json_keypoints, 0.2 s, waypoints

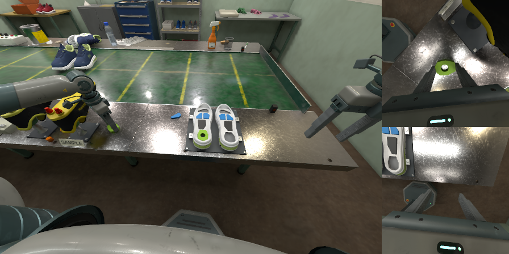R 440 -392 207, 0 0 -100, 0 -100 0, 88. L 514 492 26, 0 0 -100, 52 86 0, 63. Base. Head 8 49. Camera 131 11 543, 64 9 -76, 14 -99 0
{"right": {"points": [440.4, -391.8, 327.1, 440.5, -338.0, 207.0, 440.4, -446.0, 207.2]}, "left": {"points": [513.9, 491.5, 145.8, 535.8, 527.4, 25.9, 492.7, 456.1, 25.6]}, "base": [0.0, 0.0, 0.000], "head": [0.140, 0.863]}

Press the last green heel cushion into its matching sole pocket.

{"right": {"points": [440.5, -391.7, 327.1, 440.6, -337.9, 207.0, 440.5, -445.9, 207.2]}, "left": {"points": [514.0, 491.1, 166.2, 533.1, 522.4, 46.3, 495.6, 460.4, 46.1]}, "base": [0.1, -0.1, 0.000], "head": [0.138, 0.862]}
